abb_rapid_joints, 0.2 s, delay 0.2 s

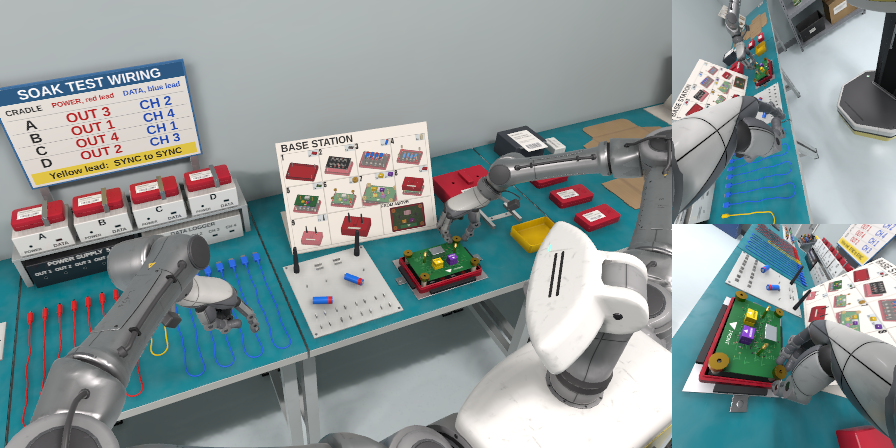R joints 86 83 -101 104 124 -34 -39, 614 -378 52, -1 -1 -100, 55 84 -1, 25, tips 15 30 134, 25 71 135, 7 70 135, -11 47 60. L joints 113 91 -102 118 134 -64 -49, 511 321 232, 0 14 -99, -6 99 14, 0, tips 27 -85 102, 31 -119 131, 6 -44 70, -11 -41 63. Torso joints 625. Base. Camera -112 455 998, 65 -40 -65, -54 -84 -1
T_ROB_R: MoveAbsJ [85.7,83.4,-100.9,104.0,123.6,-34.2,-39.2], vmax, fine, tool0;
T_ROB_R: g_MoveTo 24.5;
T_ROB_R: Set_thumb [15.2,29.9,134.0];
T_ROB_R: Set_index [25.2,71.4,135.2];
T_ROB_R: Set_middle [7.2,69.8,135.2];
T_ROB_R: Set_ring [-10.7,47.0,60.2];
T_ROB_L: MoveAbsJ [112.8,91.2,-101.5,117.6,133.5,-63.7,-48.8], vmax, fine, tool0;
T_ROB_L: g_MoveTo 0.0;
T_ROB_L: Set_thumb [27.2,-85.3,102.3];
T_ROB_L: Set_index [31.2,-118.8,130.9];
T_ROB_L: Set_middle [5.6,-43.6,70.4];
T_ROB_L: Set_ring [-10.6,-41.1,63.3];
Set_torso [625.3];
Set_base [0.0,0.0,0.0];

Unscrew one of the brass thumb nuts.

T_ROB_R: MoveAbsJ [95.5,85.6,-121.2,115.7,74.7,-18.0,26.4], vmax, fine, tool0;
T_ROB_R: g_MoveTo 25.8;
T_ROB_R: Set_thumb [14.6,29.5,134.0];
T_ROB_R: Set_index [25.3,70.8,135.0];
T_ROB_R: Set_middle [7.2,71.3,135.2];
T_ROB_R: Set_ring [-10.6,43.8,68.4];
T_ROB_L: MoveAbsJ [112.9,91.2,-101.5,117.5,133.5,-63.7,-48.7], vmax, fine, tool0;
T_ROB_L: Set_thumb [27.3,-85.5,102.6];
T_ROB_L: Set_index [31.2,-119.0,130.9];
T_ROB_L: Set_middle [6.3,-43.3,69.6];
T_ROB_L: Set_ring [-10.5,-40.2,64.1];
